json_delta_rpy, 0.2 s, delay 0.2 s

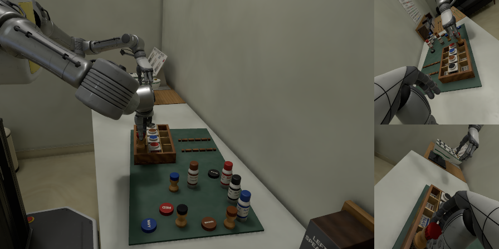R 483 -115 130, 0 0 -100, 29 96 0, 23, tips 15 29 134, 26 69 135, 7 67 135, -11 46 60. L 573 309 211, 0 0 -100, -34 94 0, 60, tips 12 -13 134, 26 -89 136, 7 -89 135, -11 -44 71. Base. Camera 310 -1050 636, 33 84 -43, 94 -34 7

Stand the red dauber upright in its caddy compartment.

{"right": {"position": {"x": 4.6, "y": 0.9, "z": -3.8}, "rotation": {"roll": 1.0, "pitch": -1.2, "yaw": 0.0}, "grip": 0.08}}
